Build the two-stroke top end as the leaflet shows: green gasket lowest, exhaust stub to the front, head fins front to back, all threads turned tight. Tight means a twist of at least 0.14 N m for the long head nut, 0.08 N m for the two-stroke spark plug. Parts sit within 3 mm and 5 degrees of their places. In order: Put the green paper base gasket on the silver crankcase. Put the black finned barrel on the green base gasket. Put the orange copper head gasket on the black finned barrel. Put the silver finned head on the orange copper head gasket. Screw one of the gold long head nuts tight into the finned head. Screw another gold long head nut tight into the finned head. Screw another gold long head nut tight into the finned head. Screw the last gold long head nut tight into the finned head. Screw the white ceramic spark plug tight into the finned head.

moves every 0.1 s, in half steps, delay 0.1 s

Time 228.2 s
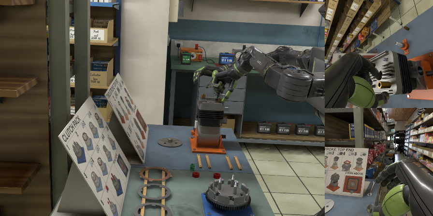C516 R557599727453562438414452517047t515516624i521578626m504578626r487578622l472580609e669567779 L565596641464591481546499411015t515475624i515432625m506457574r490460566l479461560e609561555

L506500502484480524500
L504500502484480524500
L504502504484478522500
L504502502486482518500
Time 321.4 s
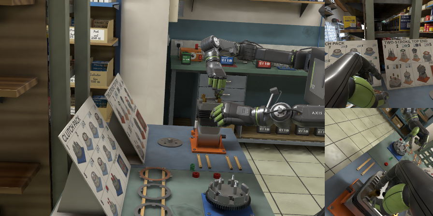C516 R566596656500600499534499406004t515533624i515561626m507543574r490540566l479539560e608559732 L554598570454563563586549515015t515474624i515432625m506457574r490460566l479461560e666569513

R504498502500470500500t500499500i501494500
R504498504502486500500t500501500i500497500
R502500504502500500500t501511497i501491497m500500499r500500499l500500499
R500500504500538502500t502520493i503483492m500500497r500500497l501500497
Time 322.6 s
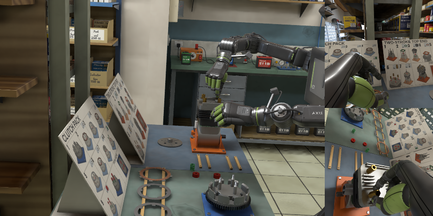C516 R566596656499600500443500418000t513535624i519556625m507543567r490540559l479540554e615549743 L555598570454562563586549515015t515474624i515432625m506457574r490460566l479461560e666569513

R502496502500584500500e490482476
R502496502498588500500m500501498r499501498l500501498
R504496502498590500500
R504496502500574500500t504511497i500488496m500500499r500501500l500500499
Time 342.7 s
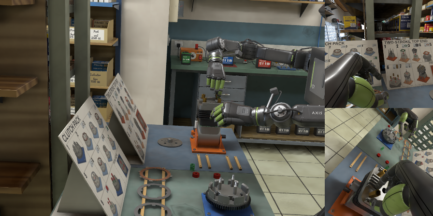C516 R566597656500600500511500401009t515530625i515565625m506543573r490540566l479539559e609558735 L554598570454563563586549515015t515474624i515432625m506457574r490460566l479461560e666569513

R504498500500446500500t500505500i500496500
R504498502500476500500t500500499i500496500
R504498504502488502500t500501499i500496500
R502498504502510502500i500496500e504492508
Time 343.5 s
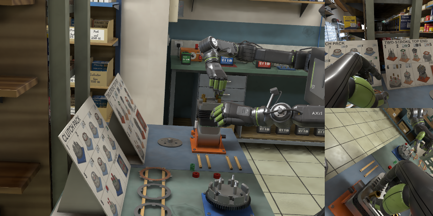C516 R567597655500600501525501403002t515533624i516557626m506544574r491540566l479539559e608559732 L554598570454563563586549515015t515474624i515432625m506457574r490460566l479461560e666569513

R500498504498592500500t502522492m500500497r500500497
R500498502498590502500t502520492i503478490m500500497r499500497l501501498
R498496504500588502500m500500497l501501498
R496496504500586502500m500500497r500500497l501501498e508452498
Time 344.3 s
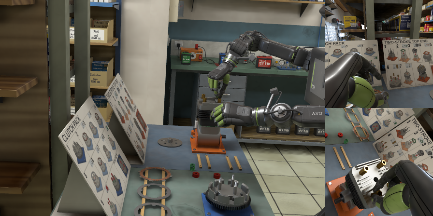C516 R567597655501600500414501450000t514537623i520554625m506544566r490541559l479540553e614546741 L554598570454562563586549515015t515474624i515432625m506457574r490460566l479461560e666570513

R498496506502564502500t502506498i499493497m500500501r500499500
R500498510502532500500t501499500i501500500r500499501l500500501
R504496512502514500500t500498500i503502500
Rt499496500i501504500
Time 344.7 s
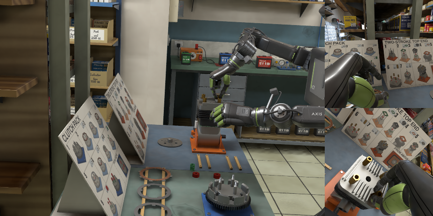C516 R566597655500600500400500492000t515535624i517555625m506544565r490541558l478540552e611542733 L554598570454562563586549515015t515474624i515432625m506457574r490460566l479461560e666569513

R502498506502472500500t499494500i499506500m500500503r500500502l501499502
R502500504502434500500i499506500m500500506l501499504
R502500502502414500500i496505500m500500506r500501504
R502498502500410500500i497502500m500500504r500500504l500500504e518524544
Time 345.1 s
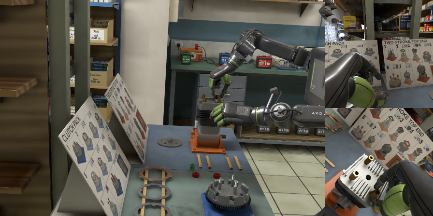C516 R567597656500600501403500474009t514529624i518563625m506544569r490540560l479539555e612544737 L554598570454563563586549515015t515474624i515432625m506457574r490460566l479461560e666569513

R500498502500410500500t501500501m500500502r500500504l500500502
R500498502500412500500l500500502
R502498500498414500500m500500501r500500502
R502498502498416500500
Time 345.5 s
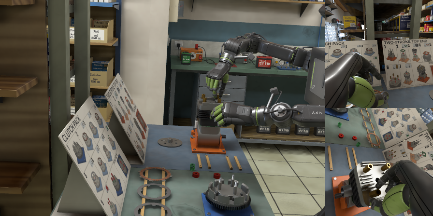C516 R567597656500600501439501420011t515529624i516565625m507543573r490540565l479539559e614550743 L554598571454563563586549515015t515474624i515432625m506457574r490460566l479461560e666569513

R502498502500414500500
R502498502500412500500
R504498500498436500500
R504498502498472502500
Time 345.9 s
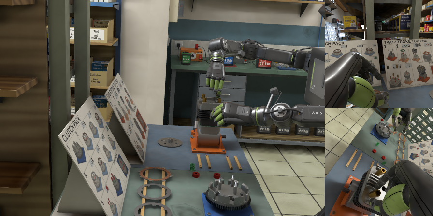C516 R566597656500600501490501400010t515529625i516565625m507543574r490540566l479539560e610558737 L554598570454563563586549515015t515474624i515432625m506457574r490460566l479461560e666569513

R504498504500494502500
hold
hold
hold
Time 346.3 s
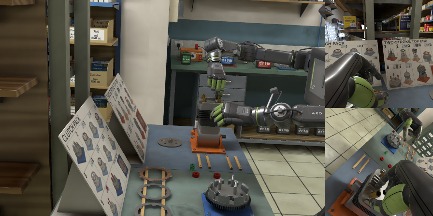C516 R567597656499600500511500401010t515529625i515565625m507543574r490540566l479539560e609560736 L554598570454563563586549515015t515474624i515432625m506457574r490460566l479461560e666569513

R500500500502502500500t500506500i500495500e500492498
R500500500502504500500
R500498500500500500500t500506500i500495500
R502498502500494500500t500501500i501495500
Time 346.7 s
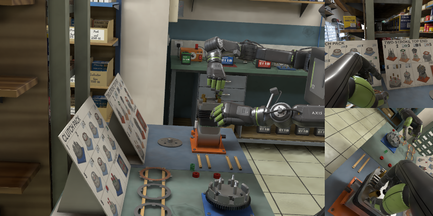C516 R566597655499600501510501400006t515532625i515563626m507543574r490540566l479539560e609558735 L554598570454563563586549515015t515474624i515432625m506457574r490460566l479461560e666569513

R502498502500492500500i501495500
R502500502500498500500t500503499i500498499
R502500502500530500500t501512497i501491497m500500499r500500499l500500499
R502500504500566500500t501513497i501491497m500500497r500500497l500500497
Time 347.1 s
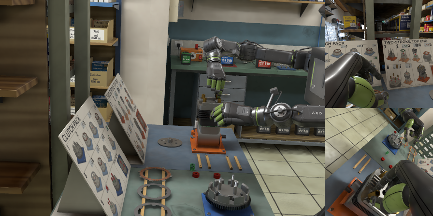C516 R566597655500600501513501401001t515534625i516557625m506544574r490540566l479539560e609559734 L554598570454563563586549515015t515474624i515432625m506457574r490460566l479461560e666569513

R502498504498584500500t501512496i502491497e526464542
R502498502498588500500t501512496i501491497m500500497r500500497l500500497
R502498500500586500500t502513496i502489496m500500497r500500497
R502498500500586500500t503514495i502487495m500500497l500501498
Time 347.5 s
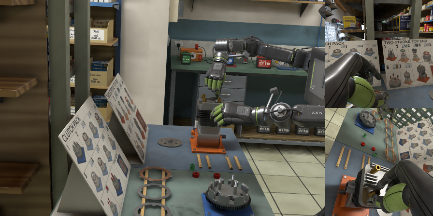C516 R566597656500600501458501409000t514538624i516555625m507544571r490540563l479539556e614552742 L555597571454563563586549515015t515474624i515432625m506457574r490460566l479461560e666569513

R502498502498586502500t504516494i503486494m500500497r500501498
R502498502498588502500
R504498500498588500500t504519493i502484493m500500497r499501498l500501498
R504498500500586500500t504516495i501486495
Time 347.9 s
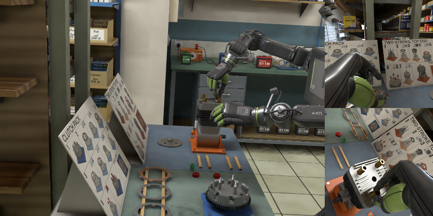C516 R566597656500600500413500451000t513536624i518556625m507544567r491541560l478540555e614544740 L554598570454563563586549515015t515474624i515432625m506457574r490460566l479461560e666569513

R502498500500560500500t502506498i501494498m500500501r500499500l501500500e484478454
R502498502500530500500t501499500i501500500r501500501l500499501
R504498502500514498500t501498500i501502500
Rt501497500i500504500l500500501
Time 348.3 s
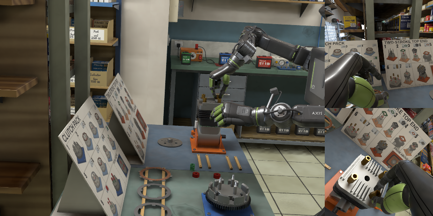C516 R566597656500600500400500493002t512534625i517558626m507544567r490541560l479541554e611540732 L554598570454562563586549515015t515474624i515432625m506457574r490460566l479461560e666569513

R502498502502472500500t502494499i499507499m500500502r500500502l500500502
R502498502502434500500t502495499m500501503r500498503l500500503
R502498504500414500500t502498500i499503500m500501503r499498503l500500502
R502498504500410500500m500500502r499499503l500500502e516528544
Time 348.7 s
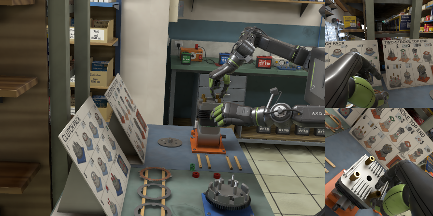C516 R566597655501600501404501473010t514529624i516564625m507544569r491540562l478540556e612542736 L554598570454562563586549515015t515474624i515432625m506457574r490460566l479461560e666569513

R500498504500412500500m500500502r500501503l501499503
R500498502498414500500i499500500m500500502r500500502
R502500500498414500500i499500500r500501501
R502498502500416500500m499500502
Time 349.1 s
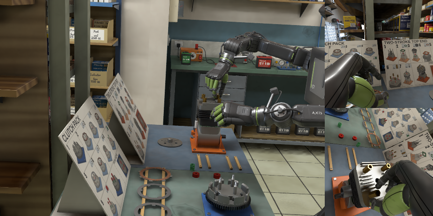C516 R566597656500600501433501425011t515529624i516565625m507544572r490540565l479540559e614549743 L555597571454563563586549515015t515474624i515432625m506457574r490460566l479461560e666569513

R504498502500414500500m499499502
R504500502500410500500t500503500i500498500e474532456
R504500502500404500500t500505500i500495500
R504500502500396500500t500505500
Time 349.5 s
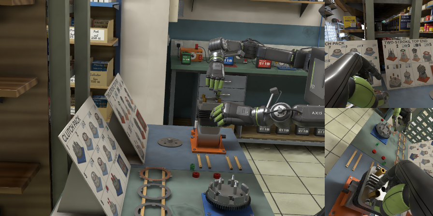C516 R566597655500600501499501400010t515529624i515564625m506544574r490541566l479539560e610557737 L554598570454563563586549515015t515474624i515432625m506457574r490460566l479461560e666569513

R504500500500418500500t500505500i501495500
R504500500500458500500t500505500i500499500
R504500504502482500500t501506498i501494498
R504500506502490500500t501513495i502487495m500500497r500500498l500500497
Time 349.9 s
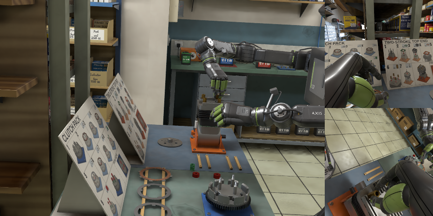C516 R566597655500600500552500415002t515534625i516559626m506543574r490541566l479539560e605560724 L554598570454563563586549515015t515474624i515432625m506457574r490460566l479461560e666569513

R502500502500522502500t501513495i502487495r500500497e504492516
R500498502500562502500t501510497i501491498m501500497r500500497l501500497
R500498504500586500500t501511497i501492498m501500497r500500497l501501498
R502498504498594500500t502511497m500500497r500500497l501501498e532482572
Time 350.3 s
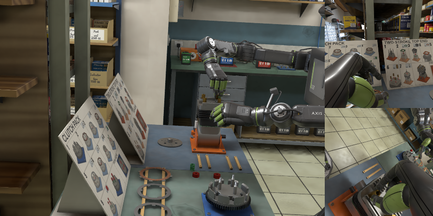C516 R566597655500600501537501407000t514537623i516555624m506544571r490541563l479539557e606559729 L554598570454563563586549515015t515474624i515432625m506457574r490460566l479461560e666569513

R502498502498592502500t503512496i502490496m500500497r500500497l500500498
R502498500498590502500t503513495i502487494m500500497r500500497l500500498
R502498500498588500500t504516494i503484493m500500497l500500498
R502496502498584500500t504519492i503483492m500500497r500501498l500500498e516452512
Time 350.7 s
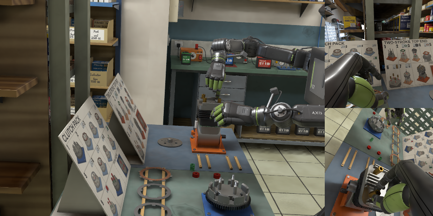C516 R566597656500600501478501402000t513538624i516555625m506544568r490541560l479540554e613553741 L554597571454563563586549515015t515474624i515432625m506457574r490460566l479461560e666569513

R502496502498582500500t505521492i504482492m500500497l500501498
R502498502500584500500r500501498e496478486
R502498502500586500500m500501498r499501499l500501499
R502498502498590500500r499501499
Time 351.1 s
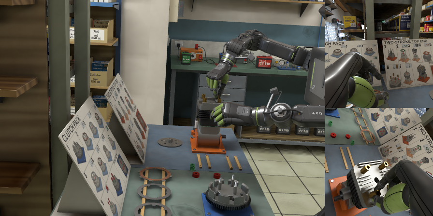C516 R566597655500600501426501433000t513537624i516555625m507544564r490541557l479541552e615545741 L554598570454562563586549515015t515474624i515432625m506457574r490460566l479461560e666569513

R502498502498584500500t504516494i503486494
R504498502500556500500t501505499i501495499m500499501r501500500
R504498502502528500500t500499500i499500500
R502498502502512500500t501497500i499502500
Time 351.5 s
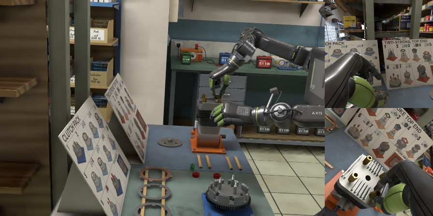C516 R566597656500600500401500488000t512536624i517557625m507545563r490542556l479541551e611542733 L554598570454563563586549515015t515474624i515432625m506457574r490460566l479461560e666569513

R502498502500500498500t501495499i499504499r500499501l500499501
R502498502500466498500t503495500i499506499m500501504r500498503
R502498504500430500500t503496500i499506500m500500504r499499506l500498505e518518546
R502498504500412500500t502499501i499503501r499500504l500499504
